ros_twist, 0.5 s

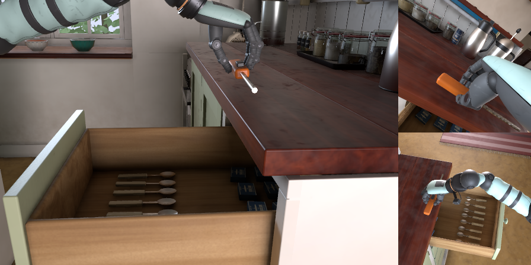R 561 -26 278, 27 10 -96, 96 0 27, 23, tips 15 27 125, 22 65 125, 5 65 125, -12 64 122, -31 60 109. Camera 411 -706 377, 10 94 -34, 99 -10 2

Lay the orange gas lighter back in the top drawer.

twist: {linear: {x: -0.182, y: 0.000, z: -0.038}, angular: {x: 0.00, y: -0.24, z: 0.05}}
gripper: {position: 0.008}
thumb: {thumb_x: 0.000, thumb_y: 0.000, thumb_z: 0.000}
index: {index_x: 0.000, index_y: 0.000, index_z: 0.000}
middle: {middle_x: 0.000, middle_y: 0.000, middle_z: 0.000}
ring: {ring_x: 0.000, ring_y: 0.000, ring_z: 0.000}
little: {little_x: 0.000, little_y: 0.000, little_z: 0.000}
